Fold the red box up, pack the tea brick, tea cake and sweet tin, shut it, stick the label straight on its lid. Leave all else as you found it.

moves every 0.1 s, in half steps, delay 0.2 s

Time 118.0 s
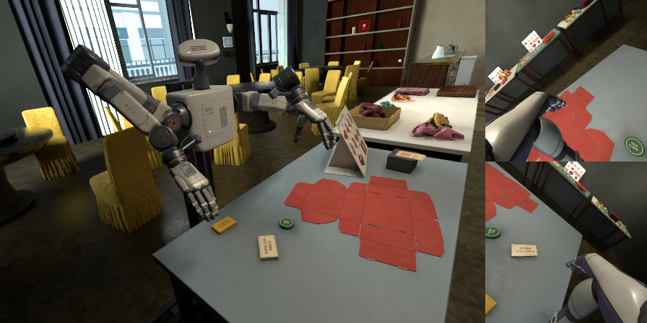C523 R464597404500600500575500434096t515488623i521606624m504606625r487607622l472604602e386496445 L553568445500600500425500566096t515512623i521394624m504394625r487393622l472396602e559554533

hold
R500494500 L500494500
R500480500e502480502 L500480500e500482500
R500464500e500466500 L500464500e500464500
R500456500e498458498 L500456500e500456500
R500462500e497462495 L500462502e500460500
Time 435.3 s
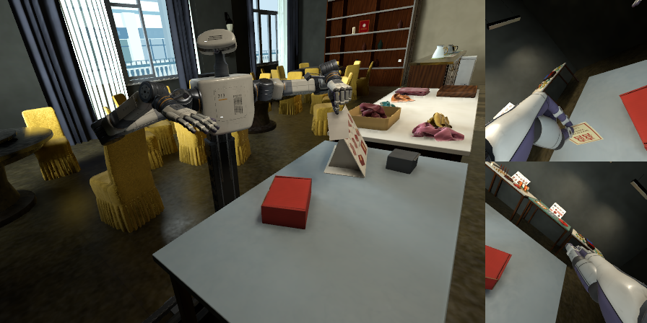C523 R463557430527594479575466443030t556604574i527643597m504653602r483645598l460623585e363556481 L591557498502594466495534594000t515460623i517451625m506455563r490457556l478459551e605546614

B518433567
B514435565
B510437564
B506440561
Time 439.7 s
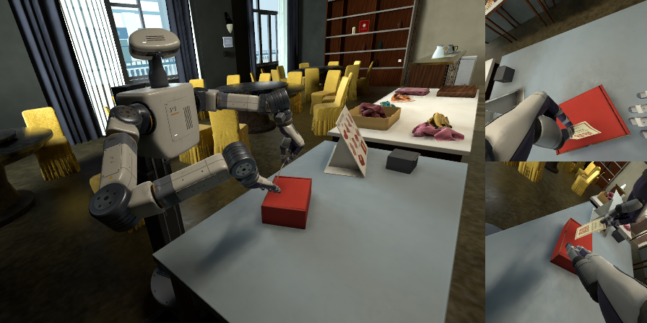C523 R502608415496600492547509588030t556604574i527643597m504653602r483645598l460623585e419577379 L535590462464593508408463511000t516460624i518451625m506455563r490457556l478459551e527553543

R504506511 L490520500500502500500
R508512524 L482538501502504500500
R511516528 L486540501502504500500
R511516528 L494530499
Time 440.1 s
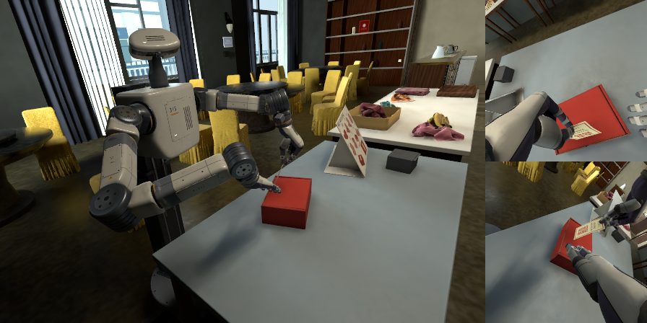C523 R502609415496600493548508587030t556604574i527643597m504653602r483645598l460623585e419578379 L534592462464593508408463511000t516460624i518451625m506455563r490457556l478459551e527554543

R509514528 L500526500
R510514526 L504524499
R505510517 L515522495
L526522490
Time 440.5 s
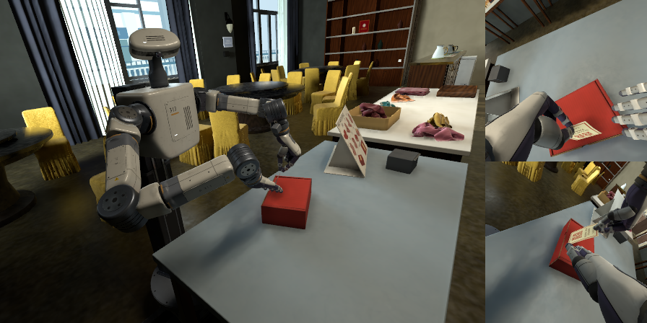C523 R504612421496600492548509587030t556604574i527643597m504653602r483645598l460623585e422580381 L532599462464593509408463513000t516460624i518451624m506455563r490457556l478459551e527558543

R500500500 L530524489
L528528491
L526530492
L521532494
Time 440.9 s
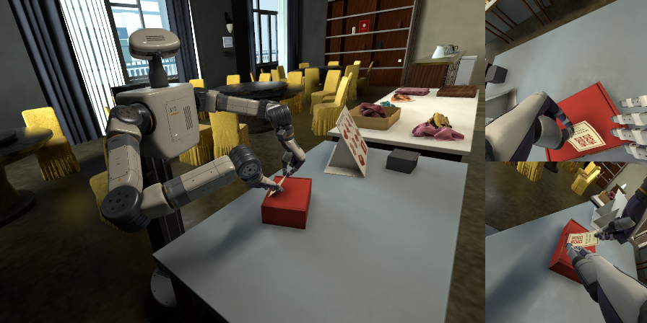C523 R505613424496600492548508587030t556604574i527643597m504653602r483645598l460623585e423581382 L536604460464593509408463513000t516461624i517451625m506455563r490457556l478459551e526560542

L517536495
L513538496e497510495
L507524497
hold
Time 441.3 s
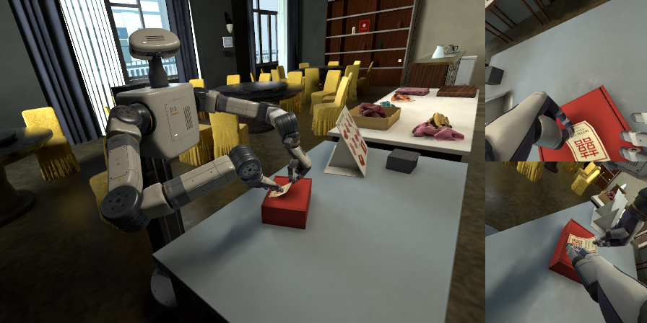C523 R505613424496600493548508587030t556604574i527643597m504653602r483645598l460623585e423581382 L541611459464593509408463513000t516461624i517451625m506455563r490457556l478459551e525563541

hold
hold
L504500499
L507500497
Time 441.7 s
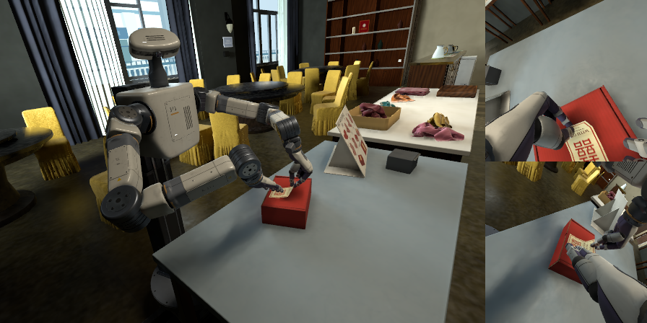C523 R505613424496600493548508587030t556604574i527643597m504653602r483645598l460623585e423581382 L542614459464593509408463513000t516461624i517451625m506455563r490457556l478459551e525563540

L509500496
L509498496
Lt503486495i503517492
hold
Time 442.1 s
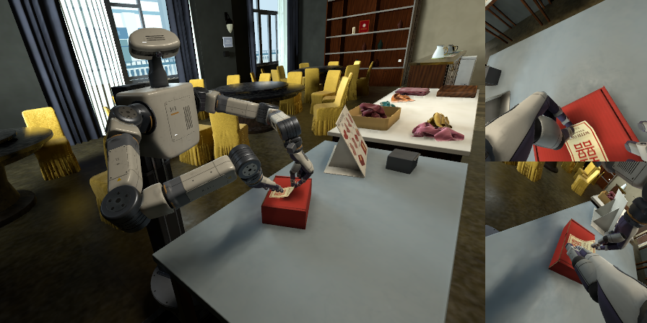C523 R505613424496600493548508587030t556604574i527643597m504653602r483645598l460623585e423581382 L543615458464593509408463513000t516461624i518451625m506455563r490457556l478459551e525563540

L502500500
hold
hold
hold
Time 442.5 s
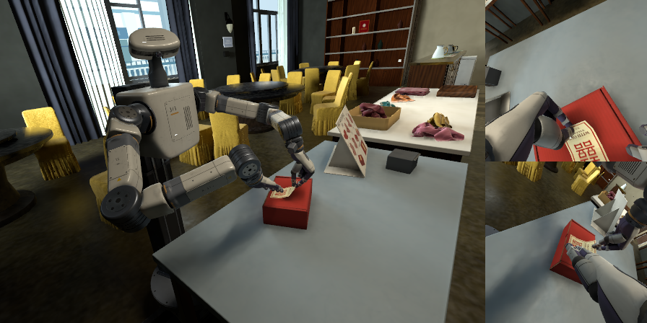C523 R505613424496600493548508587030t556604574i527643597m504653602r483645598l460623585e423581382 L544614458464593509408463513000t515461624i517451624m506455563r490457556l478459551e525563539

hold
L502500502
hold
hold
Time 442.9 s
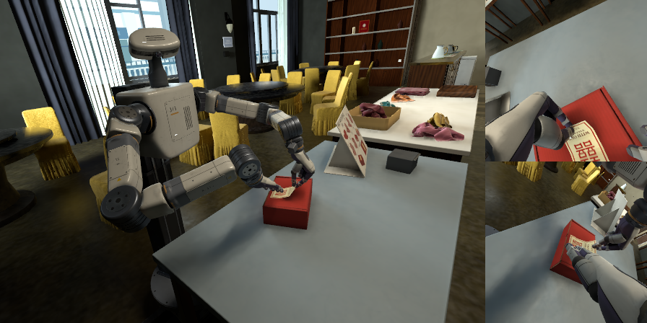C523 R505613424496600493548508587030t556604574i527643597m504653602r483645598l460623585e423581382 L544614458464593509408463513000t515461624i517451624m506455563r490457556l478459551e525563539

hold
R506512521
R513524541
R517530550500498500500
R518530548
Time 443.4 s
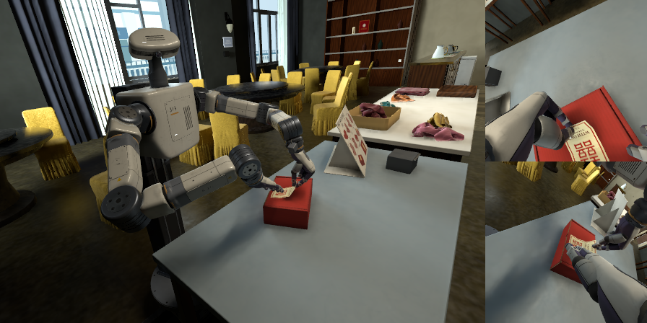C523 R506614425496600493548508587030t556604574i527643597m504653602r483645598l460623585e423581382 L544614458464593509408463513000t515461624i517451624m506455563r490457556l478459551e525563540

R513530541
R508530532
R505530519
R503528507
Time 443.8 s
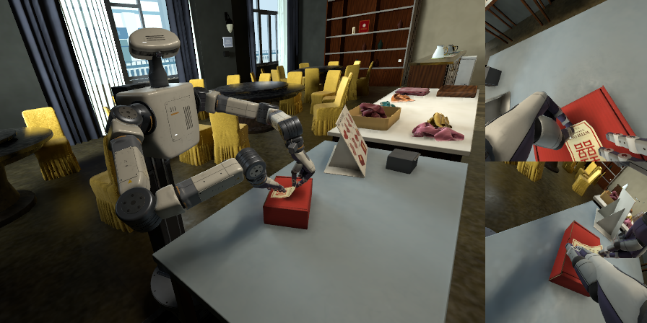C523 R509620435496600492547509588030t556604574i527643597m504653602r483645598l460623585e428586387 L544614458464593509408463513000t515461624i517451624m506455563r490457556l478459551e525563540

R500528500
R500526500
R500516500
hold
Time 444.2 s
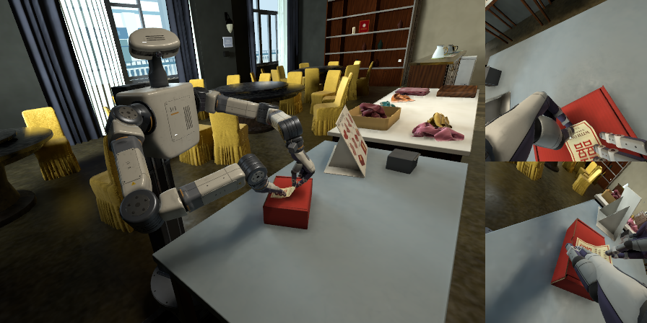C523 R510627437496600493547508588030t556604574i527643597m504654601r483645598l460623585e428588389 L544614458464593509408463513000t515461624i517451624m506455563r490457556l478459551e525563540

Rm500498503
Rm500497504
R500506500r499500500
R500510502
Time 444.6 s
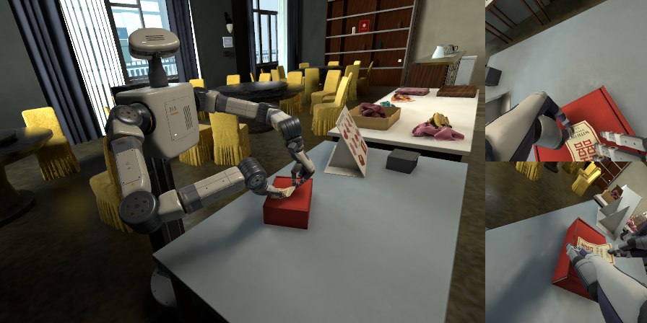C523 R510628437497600493547507588031t556604574i527643597m504655599r483645597l460623585e428589389 L544614458464593509408463513000t515461624i517451624m506455563r490457556l478459551e525563540

R500512500m501497504
R500512500m501496504
Rm501496504
hold
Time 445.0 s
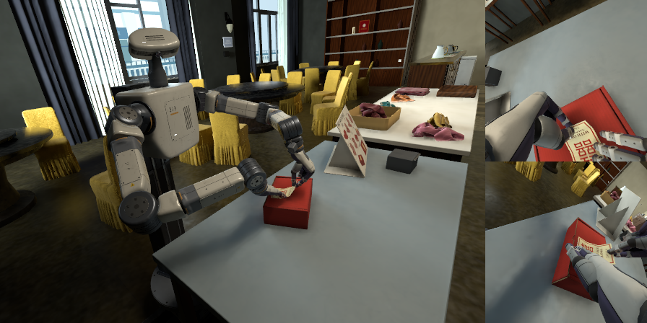C523 R510629437498600494547506588031t556604574i527643597m504656599r482645597l460623585e427589389 L544614458464593509408463513000t515461624i517451624m506455563r490457556l478459551e525563540

Rm500495506
Lt502489496i502513494
Rr500499501 Lt501496499i501504498
Rm501494507 Lt500501500i500499500
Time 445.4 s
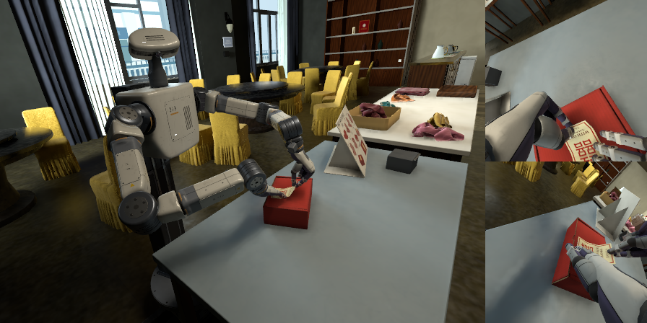C523 R510629437498600495547505588031t556604574i527643597m504656599r482645597l460623585e427590389 L544614458464593509408463513000t515461624i517451624m506455563r490457556l478459551e525563540

Rm501493508 Lt500503500i499497500
Lt500506500i499495500
Rm500492509r499499501 Lt500519500i498479500m500502503r500502504l500500503
Rm500492509 Lt500527501i498464499m500501503l500501503
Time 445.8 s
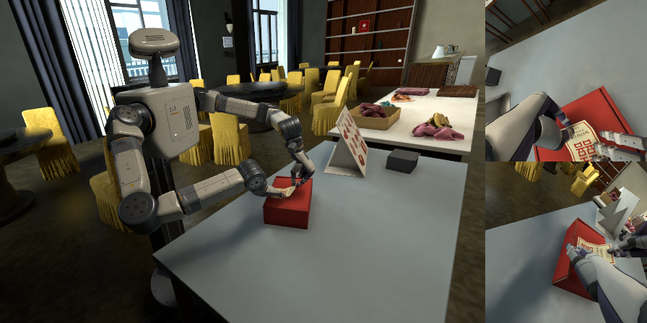C523 R510629438498600495547505588031t556604574i527643597m504655599r483645597l460623585e427590389 L544614458464593509408463513000t515463624i517449624m506455563r490457556l478459551e525563540

Rm500492510 Lt500521500i499461497m500501507r500502507l501502506
Rm503491510 Lt500511500i500469496m500500506r500501504
R496508499495498505500m503491510 Li501481496m500500506r500500504l500500503
Rm504492509r501500500 Li500503502m500500505r500500502l500500502
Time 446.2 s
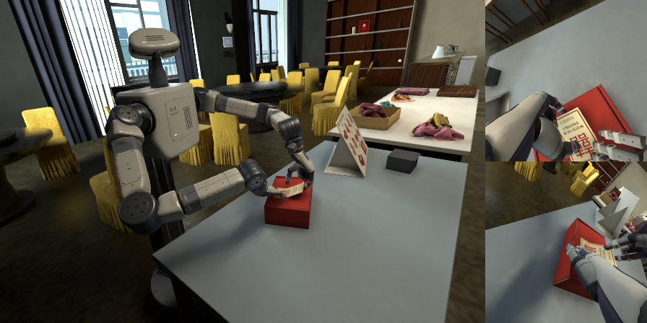C523 R510629438498600495548505588031t556604574i527643597m502656599r482645597l460623585e427590389 L544615458464593509408463513037t515488624i515414623m506457568r490459561l479460556e525563540

Rm504492509 Li500513504r500500502l500500502
Rm505491510 Li499514504r500500502
hold
Rm505490510 L502500498r500501501
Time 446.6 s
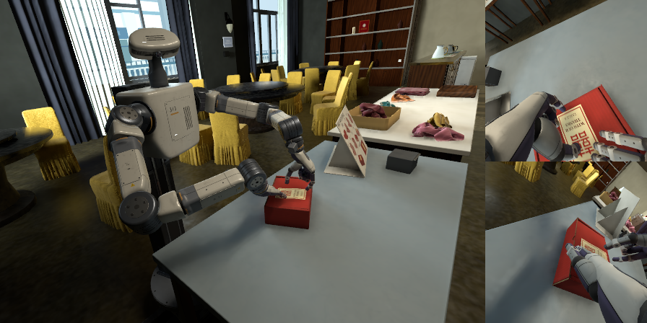C523 R510629438498600495548505588031t556604574i527643597m502656599r482645597l460623585e427590389 L544614458464593509408463513040t515489624i515412624m506457574r490459565l478461559e525563540

Rm505490511 L507500497i500501500
Rm506489511 L511498496
R496510497m506488512 L515496495
Rm506487512 L518496493
